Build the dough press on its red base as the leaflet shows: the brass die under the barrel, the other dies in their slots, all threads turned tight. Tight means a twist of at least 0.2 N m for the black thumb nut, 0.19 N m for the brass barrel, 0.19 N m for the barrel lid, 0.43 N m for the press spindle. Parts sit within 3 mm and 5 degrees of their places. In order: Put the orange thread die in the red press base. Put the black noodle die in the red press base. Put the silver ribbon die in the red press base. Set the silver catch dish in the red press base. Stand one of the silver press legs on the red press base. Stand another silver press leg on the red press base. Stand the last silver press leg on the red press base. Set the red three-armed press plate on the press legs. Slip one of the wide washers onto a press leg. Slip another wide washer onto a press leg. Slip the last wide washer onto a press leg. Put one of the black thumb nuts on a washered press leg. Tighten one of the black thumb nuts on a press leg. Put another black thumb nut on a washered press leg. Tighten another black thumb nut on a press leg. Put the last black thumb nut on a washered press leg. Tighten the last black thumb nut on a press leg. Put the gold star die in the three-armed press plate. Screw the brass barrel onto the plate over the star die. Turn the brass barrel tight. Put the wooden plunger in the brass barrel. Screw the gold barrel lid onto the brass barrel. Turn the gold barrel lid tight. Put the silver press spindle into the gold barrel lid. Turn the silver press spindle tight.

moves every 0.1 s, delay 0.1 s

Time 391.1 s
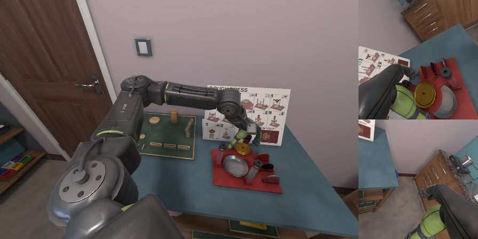C538 R625580236501600500578499563096t515488623i521606624m504606625r487607622l472604602e607568153 L563602343499600499402499479096t515512623i523396625m506397626r490460566l479461560e465553355 E551538

hold
L489493503t500489501i500508501m500511499
L477488506i500509501
L463488509t500493501i500507501m500504500
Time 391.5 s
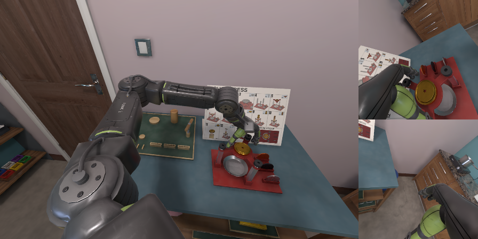C538 R625581236500600500578500563096t515488623i521606624m504606625r487607622l472604602e607568153 L560601344499600499402499479091t515506624i524399625m506400625r490460566l479461560e463552355 E551538

L454492512t500498500m500501500
L450495514i500502500m500502500
L450497514i500502500
L450499514
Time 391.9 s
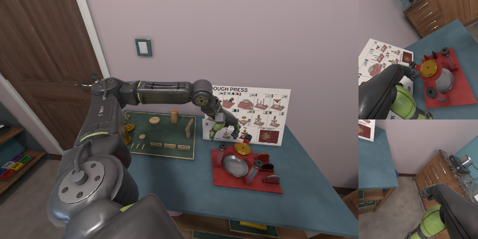C538 R625580236501600500578499563096t515488623i521606624m504606625r487607622l472604602e607568153 L541598349500600499402499479082t515501624i524404626m506404625r490460566l479461560e444553351 E551538

L451500514
L451500514
L450500514
L450501513e463507469
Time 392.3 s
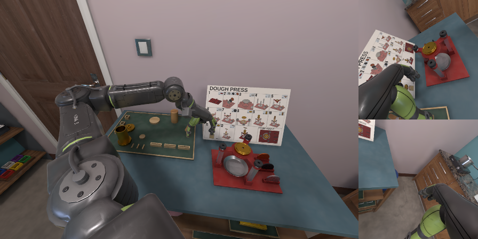C538 R626580236501600500578499563096t515488623i521606624m504606625r487607622l472604602e607568153 L519598356500600499402499479081t515501624i524405625m506405625r490460566l479461560e424556341 E551538

L451501513e468509469
L451501514e471510469
L451502514501500500500
L451503514
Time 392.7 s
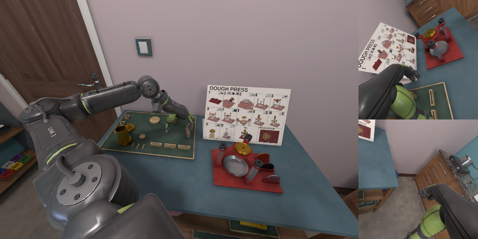C538 R626580236501600500578499563096t515488623i521606624m504606625r487607622l472604602e608568153 L498599362500600499402500479081t515501624i524405626m506405625r490460566l479461560e409559327 E551538

L450503514
L451503514
L451503514e489508479
L451504514e491510481
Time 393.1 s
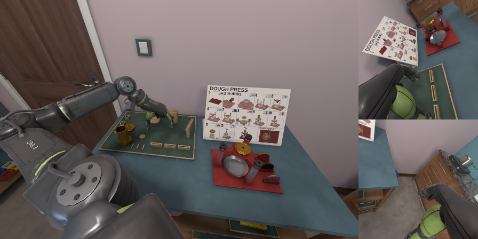C538 R626580236501600500578499563096t515488623i521606624m504606625r487607622l472604602e608568153 L476601368500600500402500479081t515501624i524405626m506405625r490460566l479461560e401562315 E551538

L451504514
L452505514
L452505514
L452506513
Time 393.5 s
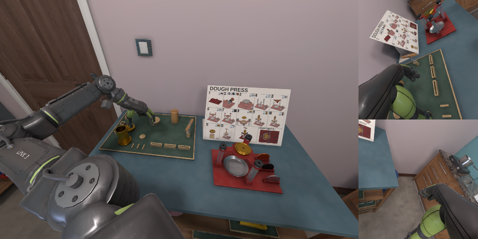C538 R626580236501600500578499563096t515488623i521606624m504606625r487607622l472604602e608568153 L454603374501600500402501480081t515501624i524405626m506405625r490460566l479461560e397565308 E551538

L451507513
L452509513
L456511513e502503503
L467513510e503505505
